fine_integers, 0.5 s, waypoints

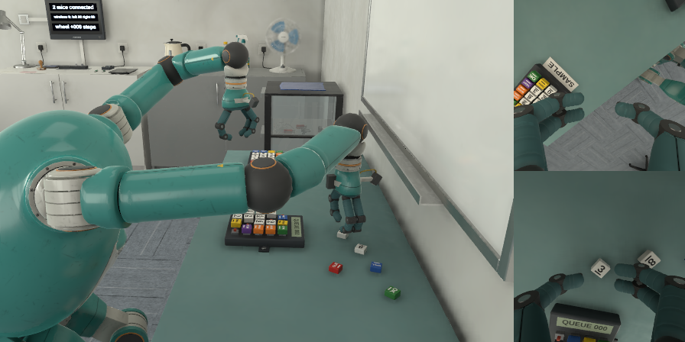R 651 -110 25, 0 -1 -100, 5 -100 1, 38, tips 0 -28 129, 12 27 131, -12 27 131. L 458 247 149, 0 0 -100, -86 -51 -1, 39, tips 0 29 130, 12 -27 131, -12 -27 131. Base. Camera 273 -996 512, 18 92 -35, 98 -19 0
65149,-10989,2468,31347,730,-70,3817,0,-2844,12920,1151,2681,13062,-1152,2684,13079,45778,24667,14855,-27288,15461,-30,3858,0,2875,12992,1152,-2706,13053,-1151,-2679,13054,0,0,0

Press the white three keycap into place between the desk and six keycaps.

65222,-10805,1370,31336,999,-5,2738,0,-2244,12920,1151,2181,13062,-1152,2184,13079,45757,24650,14842,-27230,15567,-37,3843,0,2867,12995,1152,-2716,13044,-1151,-2690,13045,16,27,0
